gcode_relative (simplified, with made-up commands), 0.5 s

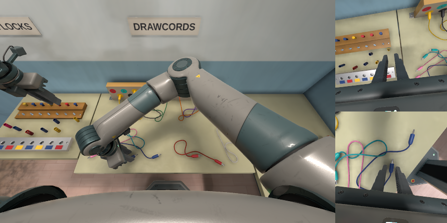R 302 176 35, 10 -19 -98, -88 -47 0, 26. L 482 486 207, 21 0 -98, 0 -100 0, 20. Base. Head 0 56. Camera 125 4 664, 56 0 -83, 0 -100 0

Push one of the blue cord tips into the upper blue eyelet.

T1 G91 G1 X-0.5 Y-0.3 Z-10.0 A0.3 B0.1 C0.2 S0.2
